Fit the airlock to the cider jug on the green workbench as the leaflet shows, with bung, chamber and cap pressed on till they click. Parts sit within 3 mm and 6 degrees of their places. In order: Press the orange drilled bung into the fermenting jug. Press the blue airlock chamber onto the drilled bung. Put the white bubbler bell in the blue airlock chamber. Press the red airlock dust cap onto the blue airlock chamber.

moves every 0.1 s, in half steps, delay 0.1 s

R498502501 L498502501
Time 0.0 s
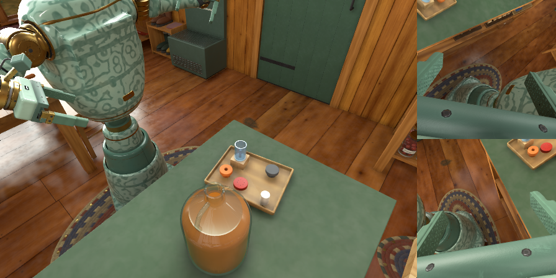C543 R415588373560566546558504418110e324594361 L484565474473565429407462501110e489574570

B501499498
B505497493
B511493487
B516490480
B520487474
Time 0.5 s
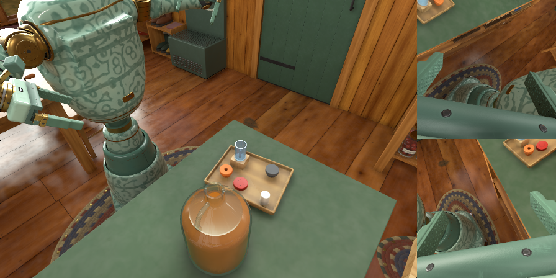C543 R413587369561566544555504417110e323594360 L485565468471565430407463504110e492574565

B523485469
L500502500 B525483466
R500502500 L500502500 B527481464
B529481463
B528481463
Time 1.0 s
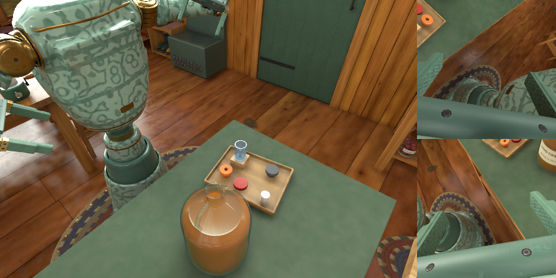C543 R405587351566566536545504411110e314594353 L488565440462565434409462515110e506574537

B527482465
B524484468
B521486473
B517489478
B512492484
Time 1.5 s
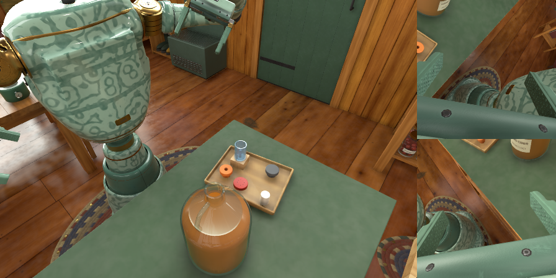C543 R395588334570566528534505406110e305594347 L488565412455565439411462526110e517574506

B507496491
hold
hold
hold
hold
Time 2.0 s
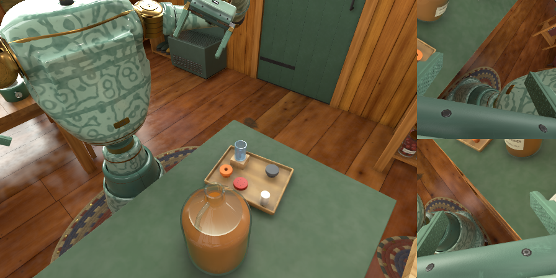C543 R393587331571566527532504405110e302594345 L488565407453565440412462528110e520574498

hold
hold
hold
L510516499501494496500
L524532495502486491500
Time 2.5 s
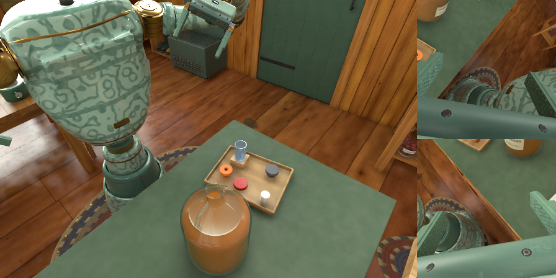C543 R393588331571566527532504405110e302594345 L488565407454565440411463528110e520574498

L536548495502478487500
L544558495501474483500
L548562494501472483500
L548562494501472483500
L548562494503472482500
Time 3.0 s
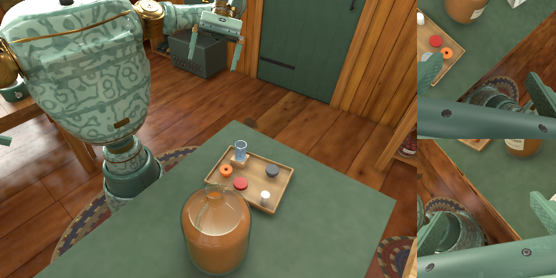C543 R393587331571566527532504405110e302594345 L499579405477571433403475507110e517574505

L546560494503472482500
L548560494501472481500
L549562496502472480500
L547560496503472482500
L545556497501474483500
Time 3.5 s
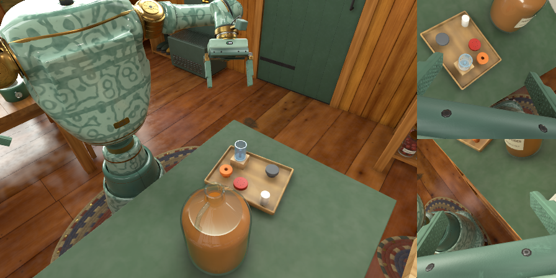C543 R393588331571566527532504405110e302594345 L512595403506574433402491481110e515576510

L537546497502478487500
L525532499502484491500
L512516498500492494500
hold
hold
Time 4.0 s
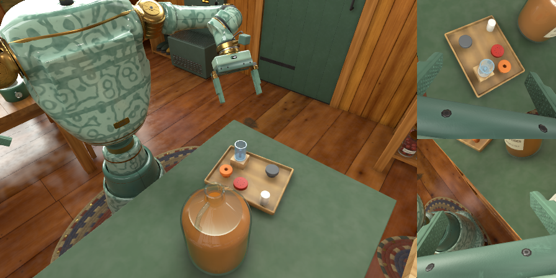C543 R393588331571566527532505405110e302594345 L519603402523573436406500467110e515578509

hold
hold
hold
L500504500
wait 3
L492514486502496501494
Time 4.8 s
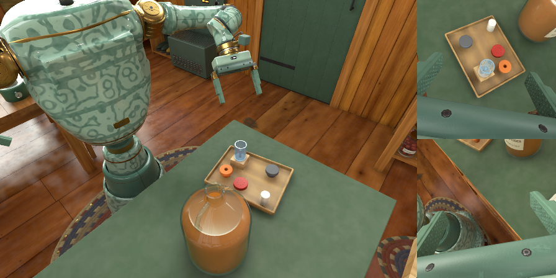C543 R393588331571566527532505405110e302594345 L519604402523573436406500467110e515579509

L484530469505490503480
L478544446510484505500
L471556431512480507486
L465562425512478507500
L465564425512478507490e504520380
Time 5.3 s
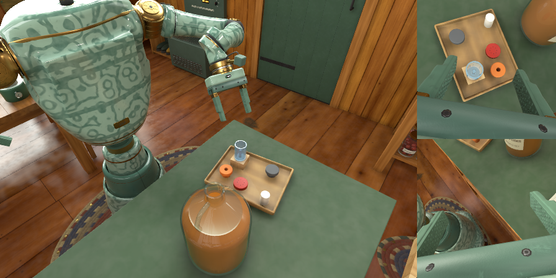C543 R393588331571566527531505405110e302594345 L514614390527579445411499455076e519587492

L467566433512478505500e501498393
L473568445511482503500e499484415
L485560471507488502500e498486451
L496546493502494501500e499492484
L501526502e502496499
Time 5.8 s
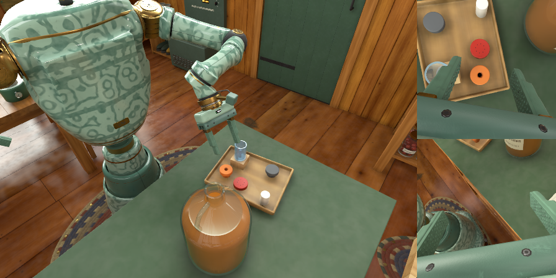C543 R392588331571566527532505405110e302594345 L507630376531585457419500442066e519589467

L501510502501500502497
L501504502500500500497
hold
hold
hold
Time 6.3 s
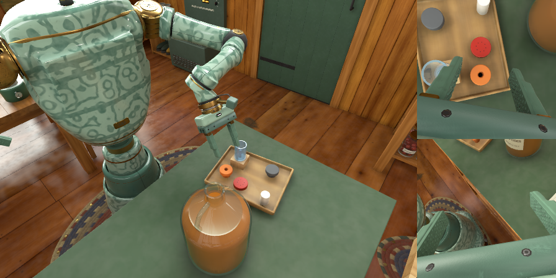C543 R392588331571566527532504405110e302594345 L507632376531585457419500442063e519589467

hold
L500520500500500500495e500496500
L498540501500500500491e499500498
L498552499e498510499
L500556500e496514499
L498556501e498508499
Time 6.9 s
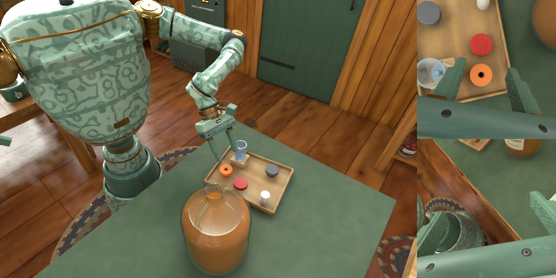C543 R393588331571566527532505405110e302594345 L507639376531585457419500442054e519590467

L499554502e501498496
L499552502e502492493
L500548500e500494492
L500540500e500496492
L501528502501500502500e500494494
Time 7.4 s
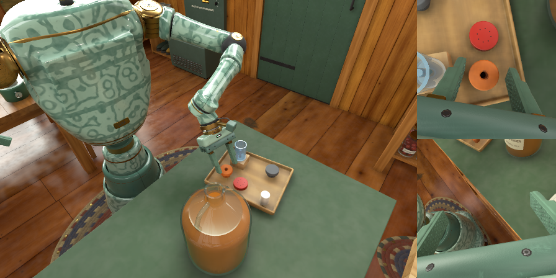C543 R393587331571566527532504405110e302594345 L507653376531585457419500442054e518591465

L499514502e501494498
hold
hold
L500502500500500500460
L500502500500500500460
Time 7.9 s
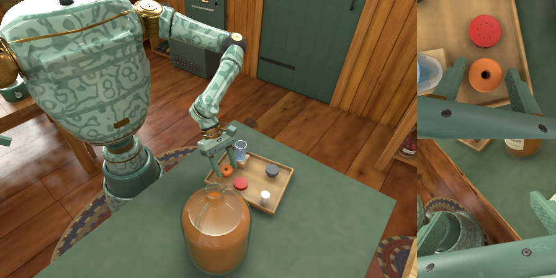C543 R393588331571566527532505405110e302594345 L507657376530585457419500442054e518590464

L500502500500500500460
L500502500500500500490
L500502500500500500490
L500502500500500500490
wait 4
L498484501
L500464500
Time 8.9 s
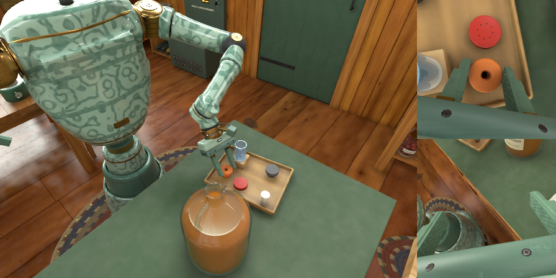C543 R393588331571566527532505405110e302594345 L507657376530585457419500442042e518590464

L498440492500504500500
L497420482500510500500
L494412473500516500500
L493410462500518500500
L491412457500520500500
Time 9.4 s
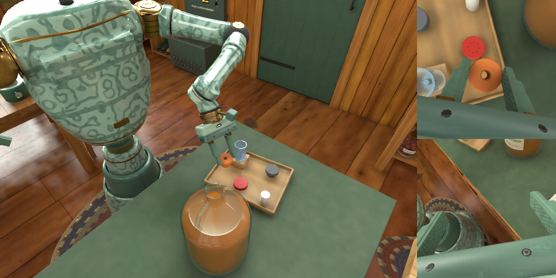C543 R393588331571566527532504405110e302594345 L506637371527585454414500449042e520581463

L491412457500522500500
L489410457500524500500e499446477
L490410459500522500500e497446476
L489410457498522501500e492450473
L491410457498522501500
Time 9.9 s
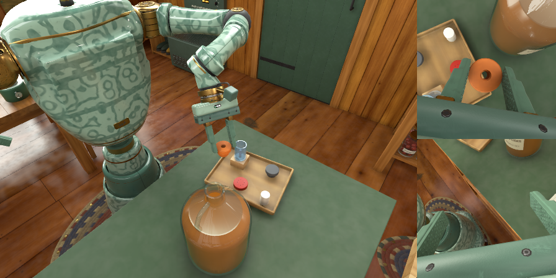C543 R393588331571566527531505405110e302594345 L504612360517585450405500468042e520569456

L491412455500522500500
L489416451500522500500
L485432436498524501500
L482454420498524501500
L482478413498522501500
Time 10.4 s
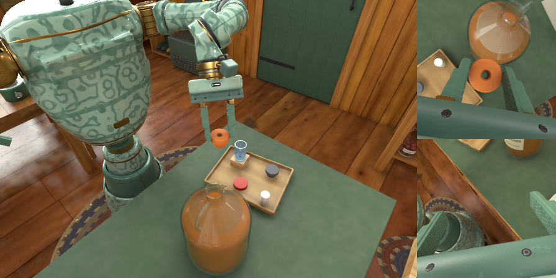C543 R393588331571566527531504405110e302594345 L500591345505585448401499490042e515557446

L483492417498518499500
L487500437498514499500
L492502461498510499500
L499502482
hold
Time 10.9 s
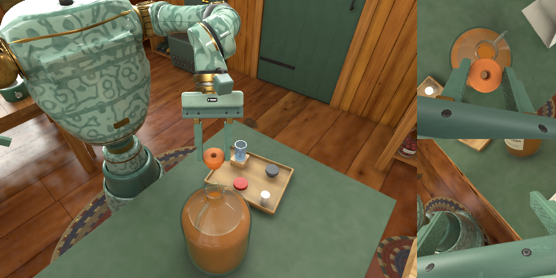C543 R392588331571566527532504405110e302594345 L497589328497585447400499504042e504556429

hold
hold
L497510484
L498516465
L497518457
L496518459499500498500
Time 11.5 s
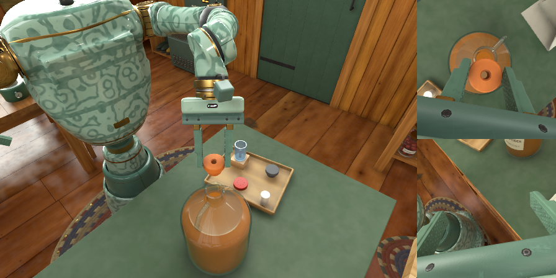C543 R393587331571566527532504405110e302594345 L497590324497585447400499504042e501557425

L499516475
L499516490
L501518498
L500520500
L501520502
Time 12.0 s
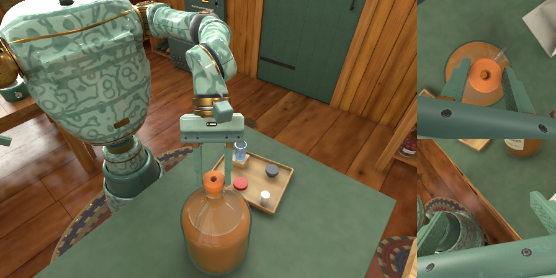C543 R393588331571566527532504405110e302594345 L496595318498585447400500504042e495560419

L499518502
hold
L501504502
hold
hold
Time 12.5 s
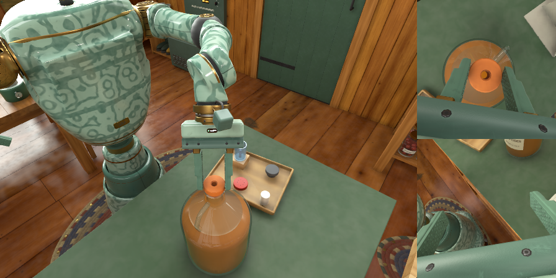C543 R393588331571566527532505405110e302594345 L496598318498585447400500504042e496561419

L498512501
L498522501
L500524500502500499500
L502522499
L502532499504500501500
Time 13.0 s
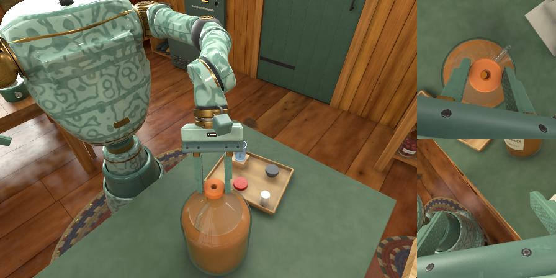C543 R392587331571566527532504405110e302594345 L496600318498585447400500504042e496563419

L502538499
L502536499
L502530499
hold
hold
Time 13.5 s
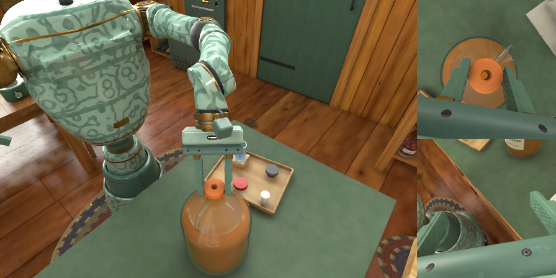C543 R392587331571566527532504405110e302594345 L496602318498585447400500504042e496564419

L500518500502500499500
L498512501500500500509
hold
L498510501
L498504501502500499507
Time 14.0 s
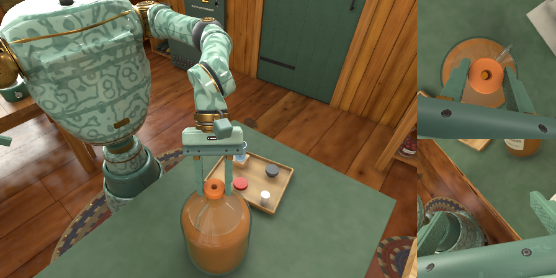C543 R393588331571566527532505405110e302594345 L496602318498585447400500503043e496564420

L498502501
L498498501
L499496502
hold
hold
hold
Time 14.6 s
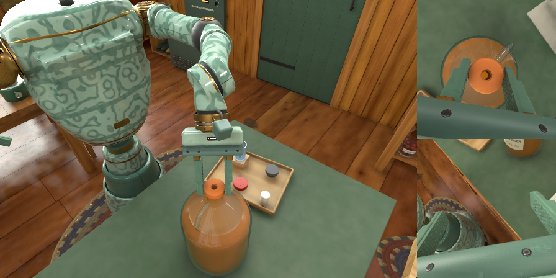C543 R393588331571566527532505405110e302594345 L496602318499585448400500503043e496563419

L498494501498500501521
hold
L499498502
hold
hold
hold
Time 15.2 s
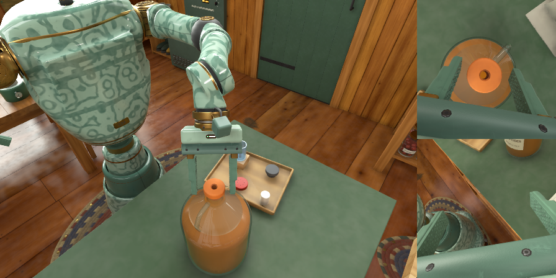C543 R392588331571566527532504405110e302594345 L496601318498585447400500503064e496563419

hold
L498484509
L501464518
L508454541500498500500
L515456564498496501500
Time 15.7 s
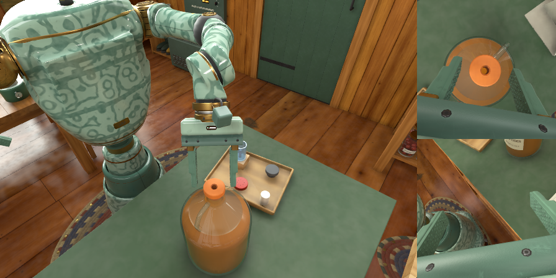C543 R392588331571566527532505405110e302594345 L496596320499585447400500503064e498561421

L523478585498494501500
L531504595496492501500
L531528597496490501500
L528544594498490501500
L526554588498492501500
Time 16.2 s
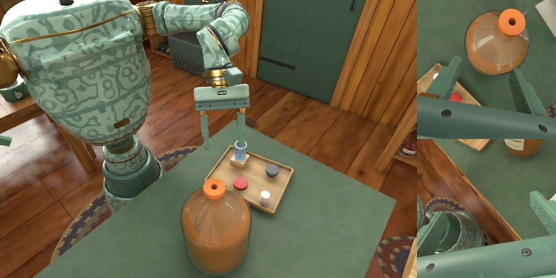C543 R393588331571566527532505405110e302594345 L504595344503582444400501495064e514560443

L526560586498492501500
L526562586498490501500
L526562586496490501500
L526560586496490501500
L528560586498490499500
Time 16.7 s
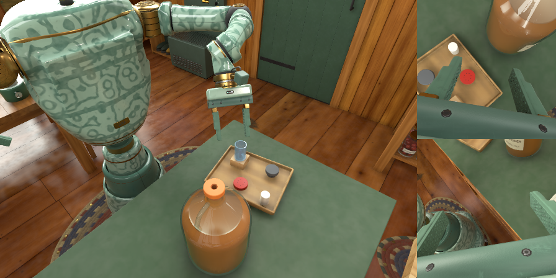C543 R393588331571566527532505405110e302594345 L511610367508580441401500486064e522569468

L528558586498492499500
L525560582496492501500
L522564573496492501500
L517564557498492501500
L509556531
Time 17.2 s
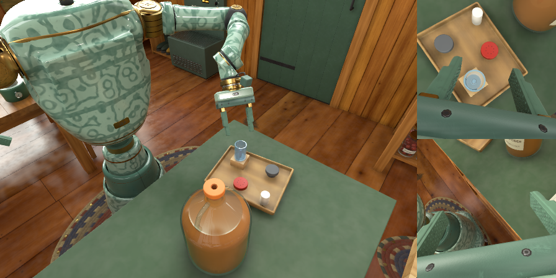C543 R393587331571566527532504405110e302594345 L518626388513578439402500478064e521576491

L503544510500498500500
L501526502
hold
hold
hold
L502518493
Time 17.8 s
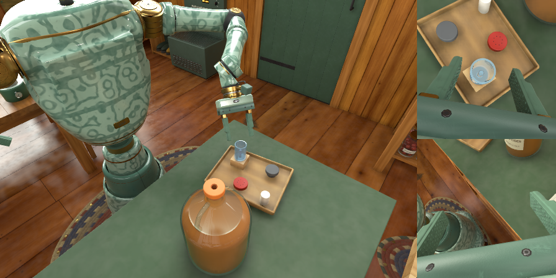C543 R393587331571566527532504405110e302594345 L519633390514578439403500477064e520579495

L505536488
L505548490499500498500
L503550495
L500542500
L499530502
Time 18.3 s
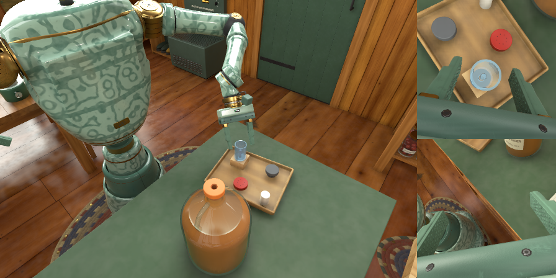C543 R393588331571566527532505405110e302594345 L520642388515578439403500477064e520583492

L498516501
hold
hold
L501502502500500500460
L501502502500500500460
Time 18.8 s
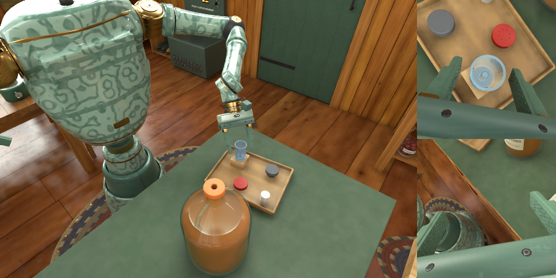C543 R393588331571566527532504405110e302594345 L519646388515578439403500477064e519585492

L500502500500500500460
L500502500500500500490
L500500500500500500490
L498500501500500500490
L498502501
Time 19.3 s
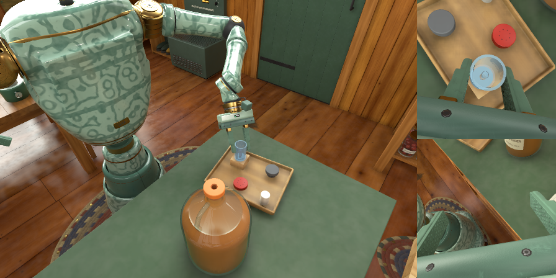C543 R393588331571566527532505405110e302594345 L520646388515578439403500477039e519585492

hold
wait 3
L500484500
L500464500
L500450500
L499446498e505470503
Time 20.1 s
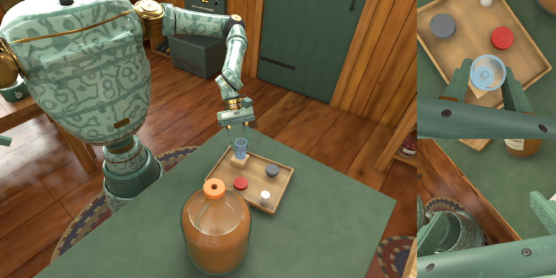C543 R393588331571566527532505405110e302594345 L519642388515578439403500477039e520583492

L497444490e506470498
L492442481500502500500e506474486
L483436465500506500500
L479430450500508500500
L476426440500510500500
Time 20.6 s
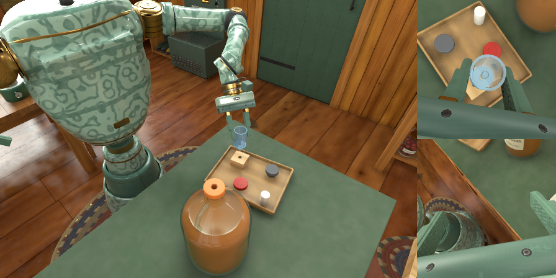C543 R393588331571566527532504405110e302594345 L518626384514578439402501479039e521577490

L475424439500510500500
L473424439500510500500
L474424441500510500500
L476424440500508500500
L476422440498508501500
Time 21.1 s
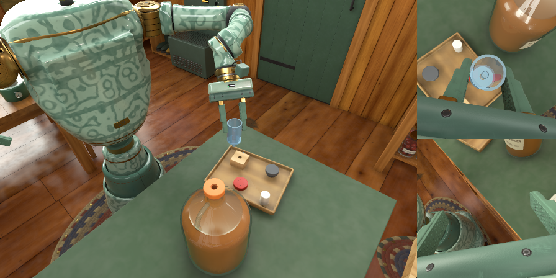C543 R393588331571566527532504405110e302594345 L511605368508578438401501488039e522569473

L473424439498510501500
L473426439500510500500e482452432
L473428437500510500500e477452430
L471436431498508499500e471456431
L469460426498508499500e467472424
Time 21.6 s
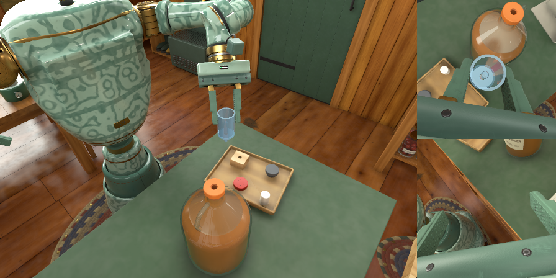C543 R393588331571566527532504405110e302594345 L504584351502578438400500497039e518558455

L469480426498508499500e464480429
L476500440498506501500e471494446
L486496460498504501500e478496463
L493504483
hold
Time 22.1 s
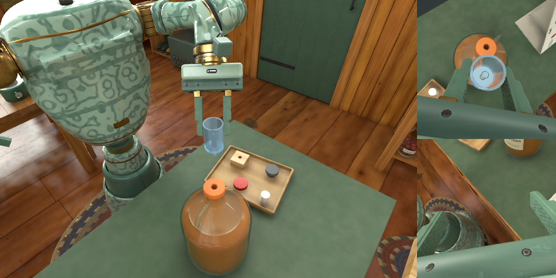C543 R392588331571566527532505405110e302594345 L497578334498578438400500504039e510554438

hold
hold
L499504484
L500508465
L497510449
